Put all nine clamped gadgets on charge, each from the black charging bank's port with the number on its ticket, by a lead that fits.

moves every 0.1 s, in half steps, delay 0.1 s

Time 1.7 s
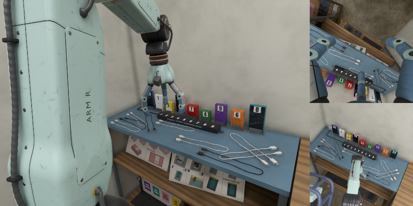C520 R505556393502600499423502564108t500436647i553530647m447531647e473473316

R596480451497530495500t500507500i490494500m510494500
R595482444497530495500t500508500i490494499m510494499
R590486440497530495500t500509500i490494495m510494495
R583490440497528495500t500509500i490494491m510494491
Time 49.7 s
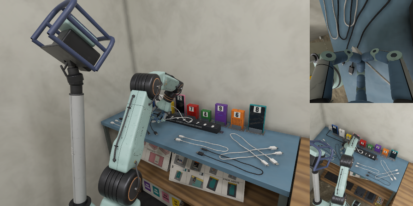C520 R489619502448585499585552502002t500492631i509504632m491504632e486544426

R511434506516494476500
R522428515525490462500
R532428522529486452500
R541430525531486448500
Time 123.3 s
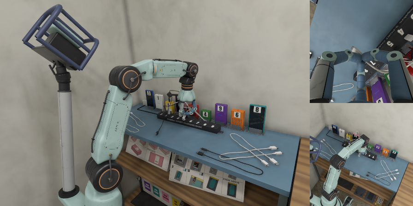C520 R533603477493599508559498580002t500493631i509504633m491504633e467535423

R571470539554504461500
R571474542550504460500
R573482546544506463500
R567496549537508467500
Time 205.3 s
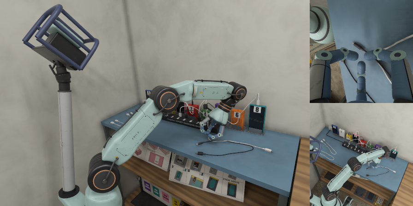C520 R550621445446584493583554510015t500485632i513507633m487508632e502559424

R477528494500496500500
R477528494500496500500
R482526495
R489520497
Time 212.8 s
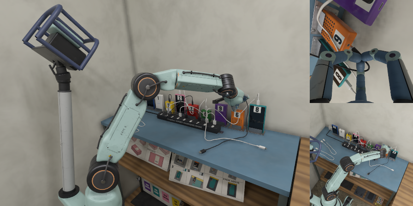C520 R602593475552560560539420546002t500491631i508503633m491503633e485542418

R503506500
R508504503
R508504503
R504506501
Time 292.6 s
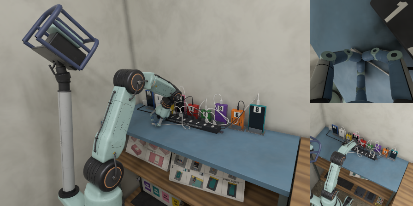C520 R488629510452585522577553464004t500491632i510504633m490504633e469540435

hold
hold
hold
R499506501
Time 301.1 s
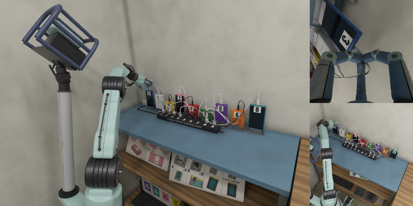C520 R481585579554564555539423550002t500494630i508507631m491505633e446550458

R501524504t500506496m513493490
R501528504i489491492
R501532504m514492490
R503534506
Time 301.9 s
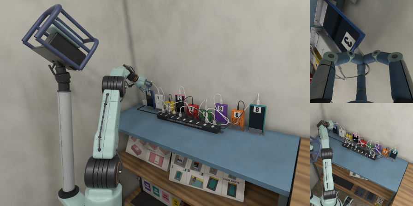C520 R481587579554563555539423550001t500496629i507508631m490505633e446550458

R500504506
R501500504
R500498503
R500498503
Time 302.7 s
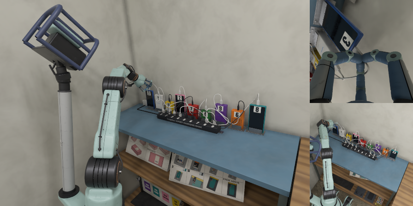C520 R481586579554564554540424551000t500494630i507505632m491503633e446550459

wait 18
R500506500
R500512500
R501516501
R500522503
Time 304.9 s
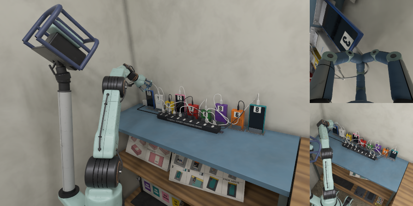C520 R481586579554564555540423550000t500495630i507506632m491503633e446550458

R500528503
R500530503
R501530504t500505497i489490491
hold
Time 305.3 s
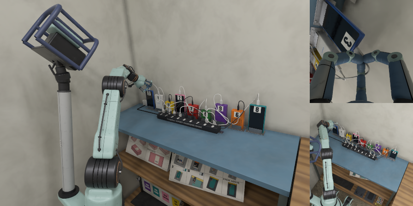C520 R481587579554563556539423550001t500496629i507508631m490505633e446550458

R501520507
R501512507
R503504506
R501500504
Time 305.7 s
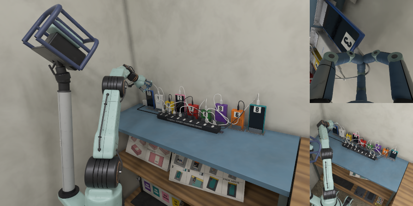C520 R481586579554564555539423550001t500496629i507507632m490505633e446550458

R501498504
R501498501
hold
hold
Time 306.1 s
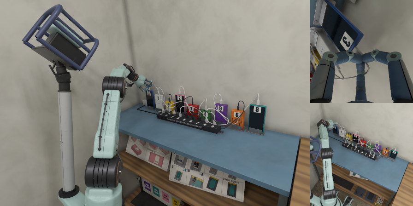C520 R481586579554564554540424551000t500495630i507506632m491503634e446550459

R499492499
R494484494t500502498i493494493m510496491
R483472480t500496500i500499497m502501496
R470462463500498500500t500491502i506503500m496505499
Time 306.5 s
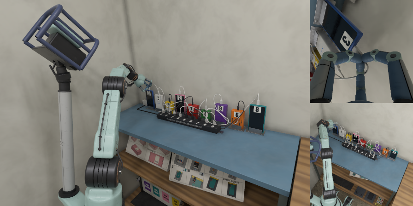C520 R480584578554564554540423551000t500494630i506504631m492503633e446549457

R454460450499494501500
R446464441496488504500t500494502
R437474432491482506500
R439484423489480508500
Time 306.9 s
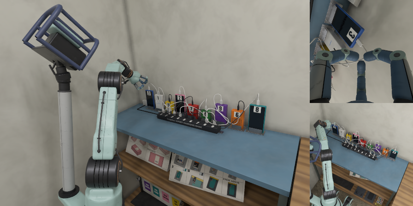C520 R471577569551565556538424553013t500485632i512507632m488507632e445541447

R476492415486488508500
R524498413487496507500
R562502420489504505500
R580502431489510505500
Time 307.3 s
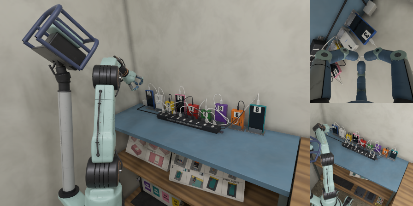C520 R468575549542572555536431563014t500484632i513508632m487507632e448531427

R586504434489512505500
R586502434491512506500
R586502431493514504500
R583502431493514504500
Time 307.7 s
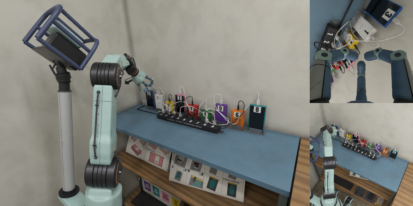C520 R484575536543577547543436564014t500484632i513508632m487507632e450529420

R580502431493514504500
R582502426493516504500
R580500425494516503500
R576502424494516503500
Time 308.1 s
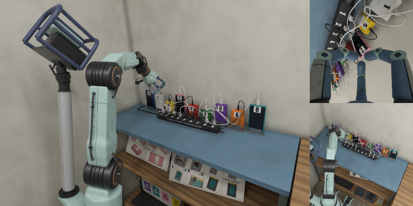C520 R502576520545580539552441562014t500484632i513508632m487507632e450528413

R576502421494518503500
R573502421494520503500
R571502418497520503500
R568502415497518503500
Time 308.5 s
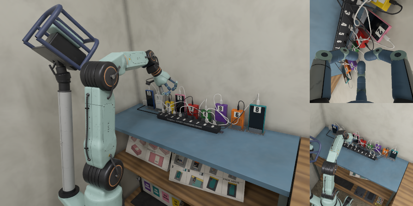C520 R520577501547583529562445556014t500484632i513508632m487507632e447526407

R567500413496518501500
R565502412496520501500
R564502411496522501500
R562502409496522501500
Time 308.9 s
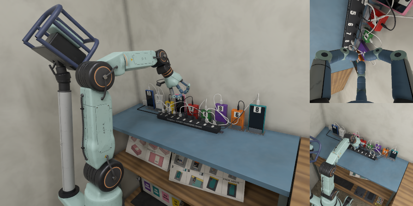C520 R534577482549584521570447547014t500484632i513508632m487507632e444526405

R558502410499522501500
R557502409499522501500
R557502406497522500500
R560504406497522500500
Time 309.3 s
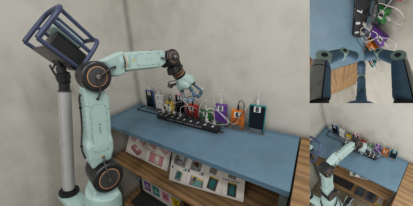C520 R547577462551585513578449536014t500484632i513508632m487507632e443526407

R560504406497522500500
R557502409497522500500
R558502413499520499500
R555502422499518499500
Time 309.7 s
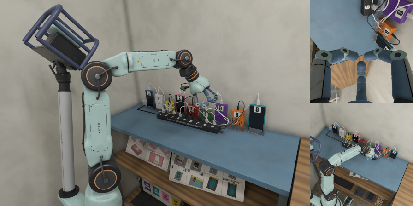C520 R558578444551586505582449526014t500484632i513508632m487507632e445526410

R549502433499516499500
R541502444499514499500
R523502469
R507500490
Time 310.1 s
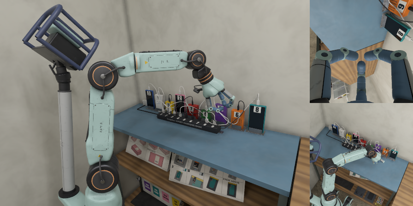C520 R569578428552586498585449515014t500484632i513508632m487507632e452528412

hold
hold
hold
hold
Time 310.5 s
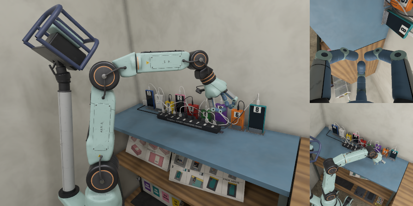C520 R569578427552585498585449515014t500484632i513508632m487507632e452528412

hold
hold
hold
hold
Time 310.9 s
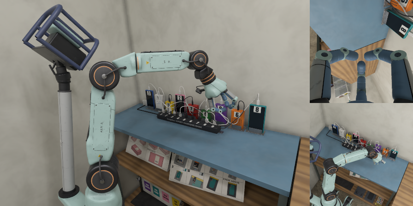C520 R569578427552585498584449515014t500484632i513508632m487507632e452528412

hold
hold
hold
hold
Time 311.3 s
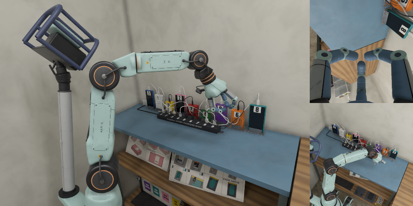C520 R569578427552585498584449515014t500484632i513508632m487507632e452528412

done
